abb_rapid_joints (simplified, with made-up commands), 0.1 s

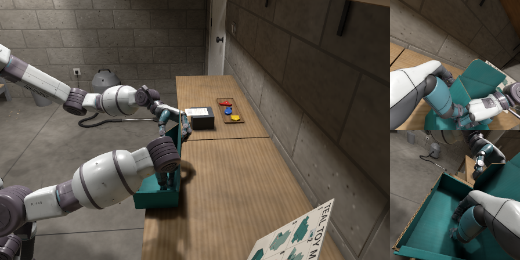R joints 63 21 -22 72 64 -92 -60, 801 -178 883, -3 -2 -100, 19 98 -2, 25, tips 21 35 153, 30 82 154, 6 81 154. L joints 59 22 -35 86 66 -41 47, 844 -54 1013, -1 -91 -42, -100 2 -1, 41, tips 21 -17 153, 30 -80 155, 5 -78 155. Torso joints 501. Base. Camera 834 -928 1568, 8 85 -51, 100 -9 1
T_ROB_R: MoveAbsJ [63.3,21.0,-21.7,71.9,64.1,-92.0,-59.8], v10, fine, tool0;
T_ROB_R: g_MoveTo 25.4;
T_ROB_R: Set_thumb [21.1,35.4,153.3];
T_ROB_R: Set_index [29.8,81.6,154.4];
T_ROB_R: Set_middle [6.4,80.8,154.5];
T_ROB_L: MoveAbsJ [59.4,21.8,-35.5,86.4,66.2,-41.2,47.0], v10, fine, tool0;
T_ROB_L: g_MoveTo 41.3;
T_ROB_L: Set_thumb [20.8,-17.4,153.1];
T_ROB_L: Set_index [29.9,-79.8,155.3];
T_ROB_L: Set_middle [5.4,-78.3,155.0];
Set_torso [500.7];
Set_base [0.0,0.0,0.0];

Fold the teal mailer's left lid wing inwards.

T_ROB_R: MoveAbsJ [63.4,20.8,-22.2,70.7,63.5,-91.9,-60.0], v80, fine, tool0;
T_ROB_R: g_MoveTo 31.2;
T_ROB_R: Set_thumb [21.6,35.7,153.3];
T_ROB_R: Set_index [29.6,87.1,155.5];
T_ROB_R: Set_middle [6.4,86.8,156.5];
T_ROB_L: MoveAbsJ [59.9,21.4,-35.5,85.6,66.2,-41.1,46.8], v40, fine, tool0;
T_ROB_L: g_MoveTo 29.0;
T_ROB_L: Set_thumb [22.3,-31.4,152.1];
T_ROB_L: Set_index [29.9,-73.9,153.3];
T_ROB_L: Set_middle [5.9,-78.0,153.5];
Set_torso [499.8];
Set_base [-0.1,0.0,0.0];
